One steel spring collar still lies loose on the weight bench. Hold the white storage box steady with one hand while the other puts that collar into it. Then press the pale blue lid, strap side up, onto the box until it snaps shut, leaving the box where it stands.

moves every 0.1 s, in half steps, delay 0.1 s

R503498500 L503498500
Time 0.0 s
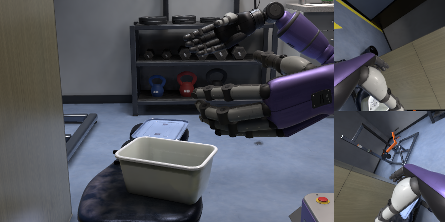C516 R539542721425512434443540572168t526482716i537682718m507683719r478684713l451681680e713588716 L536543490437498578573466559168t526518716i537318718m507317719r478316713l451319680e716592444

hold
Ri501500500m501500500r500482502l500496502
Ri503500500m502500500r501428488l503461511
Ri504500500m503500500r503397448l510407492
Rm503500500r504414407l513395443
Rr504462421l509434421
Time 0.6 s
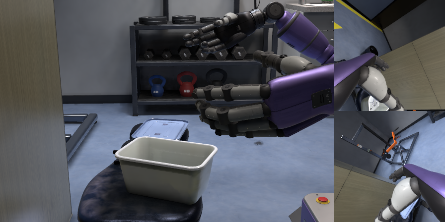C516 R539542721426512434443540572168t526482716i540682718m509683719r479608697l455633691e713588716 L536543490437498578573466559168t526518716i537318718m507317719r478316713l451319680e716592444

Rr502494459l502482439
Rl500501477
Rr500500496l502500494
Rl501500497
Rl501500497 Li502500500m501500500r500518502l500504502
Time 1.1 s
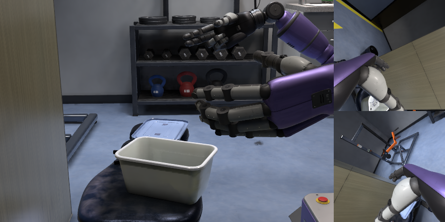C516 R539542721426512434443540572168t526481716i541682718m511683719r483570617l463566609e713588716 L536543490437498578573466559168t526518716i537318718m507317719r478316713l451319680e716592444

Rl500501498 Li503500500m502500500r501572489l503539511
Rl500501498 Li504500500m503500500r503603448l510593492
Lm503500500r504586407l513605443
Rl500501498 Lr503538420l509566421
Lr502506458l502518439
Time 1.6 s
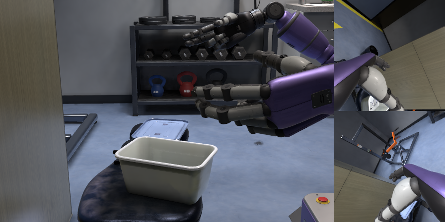C516 R539542721426512434443540572168t526481716i541682718m511683719r483570615l463568605e713588716 L536543490437498578573466559168t526519716i541318718m510317719r482429639l462430649e716592444

Ll500499477
Rt500501500i501498501m500499500 Lt500499500i500502501m500501500r500500497l501498490
R496502493501500499500t500509502i501488501m500491500 L500500503496502501500t500491502i500512501m500509500l501498495
R489508480506500497500t500514502i500485501m500488500 L500504506492504503500t500486502i500515501m500512500r500500499
R476520462513500493500t500514501i500489500m500488500 L497512511484506504500t500486501m500512500
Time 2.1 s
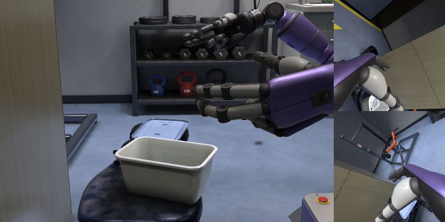C516 R538543720426513434443540572164t526486717i542673720m511678719r483570615l462568604e712588716 L536544491438500578574468559164t526514717i541327720m511323719r482430616l463432605e716592443

R464530443518500487500i500490499m500488500 L498518518477510506500i500510499m500512500
R454536428523498486500i500489500m500488500 L497522525470512507500i500511500m500512500
R449540421526498483500i500489500m500488500 L497524525467514507500i500512500m500512500
R448542419526498483500t500503498i500487500m500488500 L497524528467514507500t500497498i501513500m500512500
R447540418526498483500t500510500i500488500m500488500 L496524527466514508500t500490500i500512500m500512500
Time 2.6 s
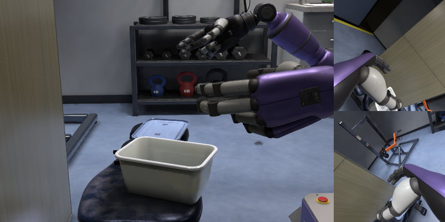C516 R527554703429534439447532579133t526498718i541655720m511658719r483570615l462568604e700590716 L535551497446517582582487556133t526502718i541345719m511342719r483430616l463431605e713587431

R448542416526498483500t500512500i500488500m500488500 L498524530466514508500t500488500i500512500m500512500
R447542418526498483500t500512500i500488500m500488500 L498524530467514507500t500489500i500512500m500512500
R447544418526496483500t500511500i500488500m500488500e393494482 L497524528467514507500t500489500i500512500m500512500
R447542418524496482500t500511500i500488500m500488500e393490480 L496524530467514507500t500489500i500512500m500512500
R448544416523496483500t500511500i500488500m500488500e394490470 L497524531466514508500t500489500i500512500m500512500
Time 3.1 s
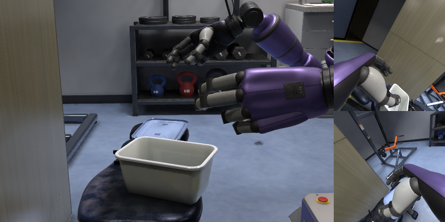C516 R512568681436559451451519585095t526515718i541635719m511639719r483570615l462568604e676591711 L534559505455539580589510545095t526485718i541365719m511362719r483430616l463431605e705581417

R447544415523496483500t500511500i500488500m500488500 L498524533466514508500t500489500i500512500m500512500
R445546416521496485500t500511500i500488500m500488500 L498526533467514507500t500489500i500512500m500512500
R447544418518496487500t500511500i500488500m500488500 L498522533467514507500t500489500i500505500m500511500e432476466
R450546418517496489500t500511500i500494500m500488500 L498524535466516508500t500489500i500504500m500505500e431476470
R448546416516496490500t500511500i500495500m500495500 L497528537467516507500t500488500m500504500e432484483
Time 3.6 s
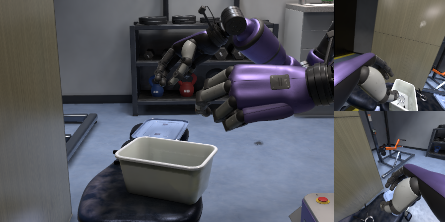C516 R497582659447577465452507588059t526532718i541616720m511619719r483570615l462568604e651589699 L533568514460560569592529527061t526468718i541381719m511381719r483430616l463431605e692576408

R447546418514496489500t500512500i500498500m500496500 L497532540467516507500t500488500e432490491
R448546416513496490500t500512500e425476444 L498536544467514507500t500497499i500503499m500503499r500500499l500500499e432496500
R447546415514498492500t500503499i500498499m500497499e415458474 L498538549467514507500t501488497i499507498m500507498r500499496l501500496e433500510
R448548416514498492500t501512497i499493498m500493497r500501496l501501497e404444488 L498540552469516508500t500497500i500501500m500501500r499500500l501500499e435504517
R447548421516498490500t500503500i500499500m500499500r499500500l501500500e413448463 L497542551469516508500t501487498i500504499m500504499r500500498l501500498
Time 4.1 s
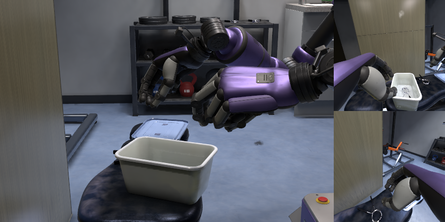C516 R484595639455586476452499588039t527547718i541613719m511613719r483570615l462568604e630582685 L532578523464576553592540506044t527456717i541386719m511385718r483429614l463431603e678574407

R448550419513496490500t500513498i499496499m500496499r500500497l501500498e427460429 L498544552467516507500t499502501i501496501m500496501r500500502l500500502
R449546421511496489500t501518496i499493498m500493498r500500495l501501496e438462415 L500542554469516508500t499503501
R454542425510496490500t499497501i501503501m500503501r500500502l500500501e444460412 L500542554469516508500r500500502
R464534438509496494500r500500504e457466428 L498542552469516508500
R478524457506496497500i501508502r500500504l500500503 L498540549470516507500
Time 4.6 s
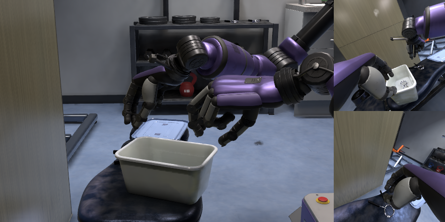C516 R469610617466594491450490586023t527559716i541608718m511608718r483570613l463569602e610569667 L530593537463588529587544477043t526453718i542384719m511383719r483429615l463431604e664577414

R490512479t500496501r500500501l501500501 L501534541477512506500
L501520530486510503500
L503510517493506501500
hold
R503502500
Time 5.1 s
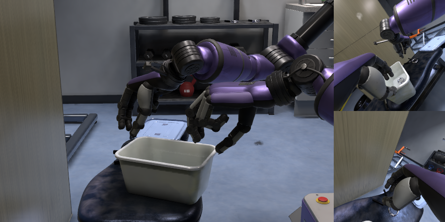C516 R467612613467594493449488585036t526551718i541613719m511613719r483570615l463568604e607566661 L530600544461591516583542463044t526453718i542384719m511383719r483429615l463431604e655579421

hold
L501498501
hold
hold
hold
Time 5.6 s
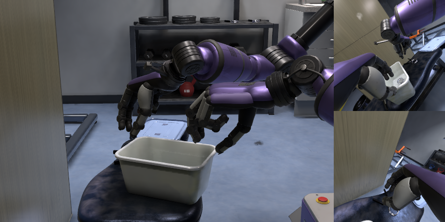C516 R467613613467594492449489585036t526551718i541613719m511613719r483570615l463568604e607567662 L530600544462591517583542463044t526453718i542384719m511383719r483429615l463431604e655578421

R503496500 L504498501
hold
hold
hold
R497506497501500496500 L503506500
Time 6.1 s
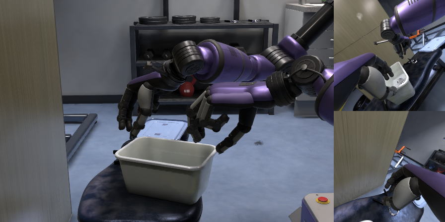C516 R467612613467594492449489585036t526551718i541613719m511613719r483570615l463568604e607567662 L530600544462591517583542463044t526453718i542384719m511383719r483429615l463431604e655579421

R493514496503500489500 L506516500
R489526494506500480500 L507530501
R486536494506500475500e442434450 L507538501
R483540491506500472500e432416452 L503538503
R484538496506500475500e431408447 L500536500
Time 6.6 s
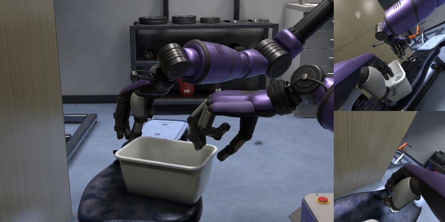C516 R465621611483598496448494585036t526551718i541613719m511613719r483570615l463568604e600559655 L531607545462591517583542463044t526453718i542384719m511383719r483429615l463431604e658580422

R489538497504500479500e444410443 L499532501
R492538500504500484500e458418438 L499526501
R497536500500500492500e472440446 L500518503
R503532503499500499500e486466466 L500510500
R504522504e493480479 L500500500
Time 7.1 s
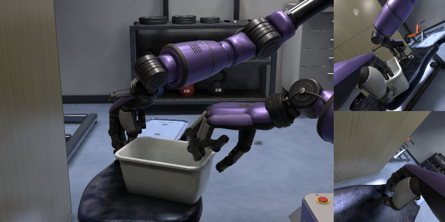C516 R463634610502600500448501586036t526551718i541613719m511613719r483570615l463568604e587539641 L530615545462591517583542463044t526453718i542384719m511383719r483429615l463431604e661582423

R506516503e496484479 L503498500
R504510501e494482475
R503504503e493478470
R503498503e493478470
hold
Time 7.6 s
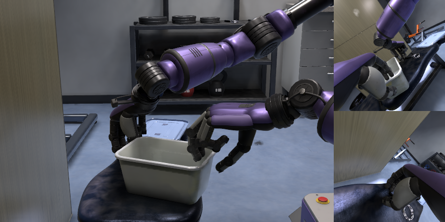C516 R463638611500600500448500585036t526551718i541613719m511613719r483570615l463568604e586538642 L530615545462591517583542463044t526453718i542384719m511383719r483429615l463431604e661582423

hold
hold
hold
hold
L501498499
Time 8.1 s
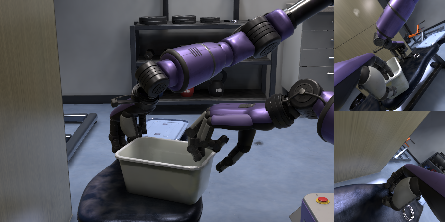C516 R463638611500600500448500585036t526551718i541613719m511613719r483570615l463568604e586538643 L530615545462591517583542463044t526453718i542384719m511383719r483429615l463431604e661582423

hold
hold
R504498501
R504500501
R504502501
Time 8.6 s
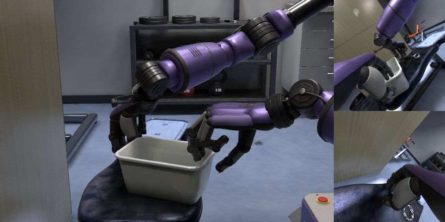C516 R463638611500600500448500585036t526551718i541613719m511613719r483570615l463568604e586538643 L530615545462591517583542463044t526453718i542384719m511383719r483429615l463431604e661582423

hold
hold
R506492503e492476472 L500500500
R506482503e487472482 L499500501
R507464504e484472493 L499500501
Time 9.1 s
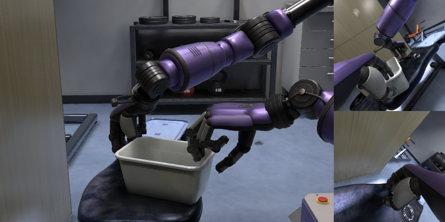C516 R463637611500600500448500585036t526551718i541613719m511613719r483570615l463568604e586537644 L530615545462591517583542463044t526453718i542384719m511383719r483429615l463431604e661582423

R511454506499504499500e483468500 L500498500
R525458517499512499500e482470510 L500498500
R539472528499518496500e486474514
R547494533497520494500e494490506
R544512530499520493500e501502490
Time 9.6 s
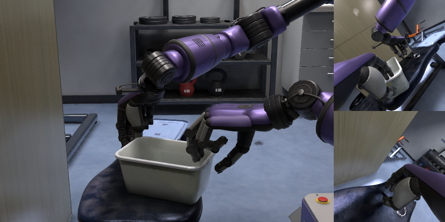C516 R469629615496600501457498590036t526551718i541613719m511613719r483570615l463568604e583534657 L530615545462591517583542463044t526453718i542384719m511383719r483429615l463431604e661582423

R531528520500514492500e503504466
R518534510500506492500
R507526504500502494500
R504518499
R504512499
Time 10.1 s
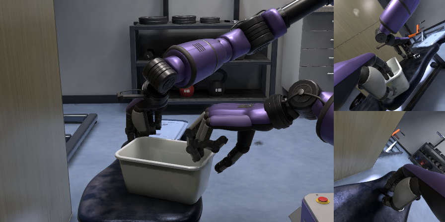C516 R474636619500600500465500594036t526551718i541613719m511613719r483570615l463568604e584537659 L530615545462591517583542463044t526453718i542384719m511383719r483429615l463431604e661582423

R503506500
hold
hold
hold
hold
R503500500
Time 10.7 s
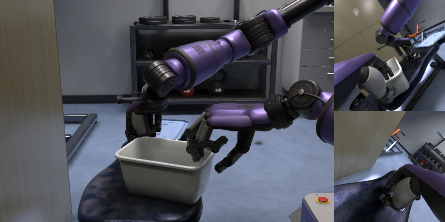C516 R474638619500600500464500593036t526551718i541613719m511613719r483570615l463568604e585538657 L530615545462591517583542463044t526453718i542384719m511383719r483429615l463431604e661582423

R504502501
R504502501
hold
hold
R503500500t500506500i500495500m500495500 L500498500t500494500i500504500m500504500
R503496500 L497498500
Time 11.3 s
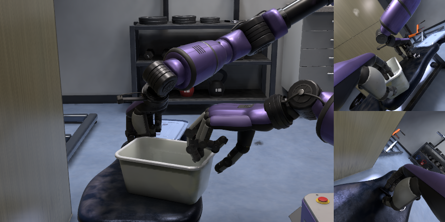C516 R474638619500600500464500593036t526551718i541613719m511613719r483570615l463568604e585538658 L530615545462591517583542463044t526453718i542384719m511383719r483429615l463431604e661582423

Ri500495500m500495500 Lt500494500i500504500m500504500
Rt500505500i500495500m500495500 Lt500495500i500504500m500504500
Ri500495500m500495500 L501498499t500496500i500504500m500504500
Rt500504500i500495500m500495500 L501498499t500496500i500504500m500504500
Rt500504500i500494500m500495500 Lt500496500i500504500m500504500
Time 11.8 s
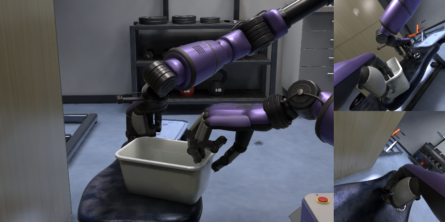C516 R474638619500600500464500593018t527559718i541604720m511604719r483570615l463568604e585538657 L529615545462591517583542463028t526444718i542391719m511390719r483429615l463431604e660582423

Rt500505500i500494500m500495500 Lt500496500i500504500m500504500
Rt499505500i500494500m500495500 Lt500496500i500505500m500504500
Rt499505500i500494500m500495500 Lt500496500i500505500m501504500
Rt499500500i500499500m500495500 Lt500496500i500505500m501504500
Rm500495499 Lt500496500i500505500m500505500
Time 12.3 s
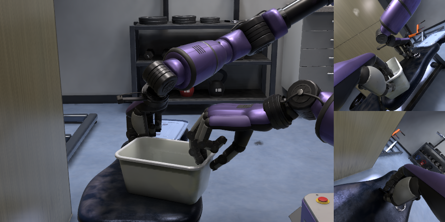C516 R474638619500600500465500593006t526564718i542597720m511597720r483570615l463568604e585538657 L529615545462591517583542463015t527438718i542398719m511397719r483429615l463431604e661582423

Rt501510497i499494498m500497498r500500499l500500499 Lt499496500i500505500m500505500
Rt502524492i498488496m500492495r500501495l500501496 Lt499496500i500505500m500505500
Rt504535487i496483494m499487493r500500495l501501495 Lt500496500i500505500m500505500
Rt504536486i496483493m499485492r500500495l501501496 Lt500501500i500505500m500505500
Ri496483493r500500495l501501496 Lt500501500i500505500m500505500
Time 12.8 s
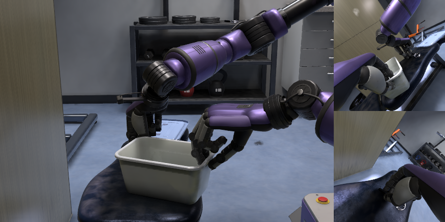C516 R474638619500600500465500593003t526566717i541595720m511595719r483570611l463569600e585538657 L529615545462591517583542463002t526433718i542405720m511404719r483429615l463431604e661582423

Rr500501495l501501496 Lt501492498i499503499m500502499r500500499l501500499
Rr500501495l501501496 Lt502477493i497508496m499507496r500499495l501499496
Rr500501495l500501496 Lt504466487i496513494m499512493r500500495
Lt504466486i496515493m498514492r500500495l501499496
Rr499501495l500501496 Li496517493m498515492r500500495l501499496
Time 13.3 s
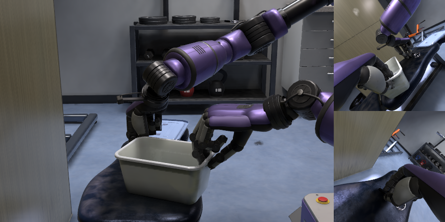C516 R474638619500600500465500594003t526566717i542595719m511595719r483571603l463571593e585538657 L529615545462591517583542463000t526430717i541407719m511406719r483429611l463430600e661582423

Lr500499495l501499496
Rr499502497l500501497 Lr499499495l501499496
Lr499499495l500499496
Rr500503499l500501499
Lr500499495l500499496
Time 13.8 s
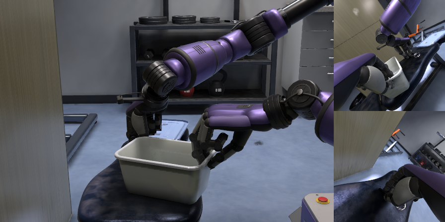C516 R474638619500600500465500593003t526566717i542595719m511595719r482573599l462573590e585538657 L529615545462591517583542463000t526430717i541407719m510407718r483429603l463429594e660582423

R504492501r499502499
R504486501 Lr500498497l500499497
R503468500
R503446500 Lr499498498
R503428497500496500500
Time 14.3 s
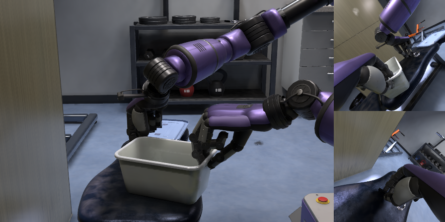C516 R475633619499600500464500593002t526567717i542595719m511595719r482575598l461573589e584538659 L529615545462591517583542463000t526430717i541407719m510407718r483427599l462427590e660582423

R504422493500492500500e486472508 Lt504468487r499498499
R506432489501484501500
R509448480503474503500
R513464476503468503500
R516472473503464506500
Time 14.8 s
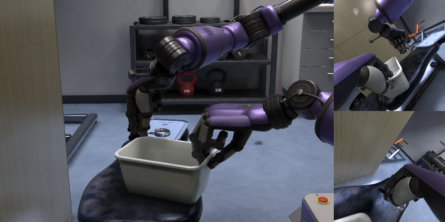C516 R476617616494600501450496587002t526567717i542595719m511595719r482575598l461573589e583534671 L529615545462591517583542463000t526430717i541407719m510407718r482425598l461427589e660581423

R516472473503464506500
R517472475503464506500e504494538
R514470475501464507500t505534487r500501499e503490542
R516470476501464507500
R516472476500464506500
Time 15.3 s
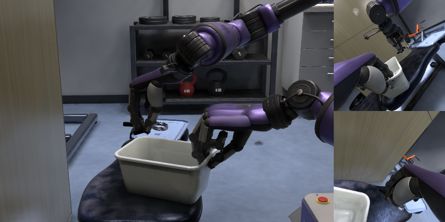C516 R479610609486599502426488567002t526567717i542595719m511595719r482575598l461573589e585534686 L529615545462591517583542463000t526430717i541407719m510407718r482425598l461427589e660581423

R514470475500464506500
R513470476501464507500
R514470475501464507500e505486540
R516472476500464506500e507484541
R516470476501464507500e508486542
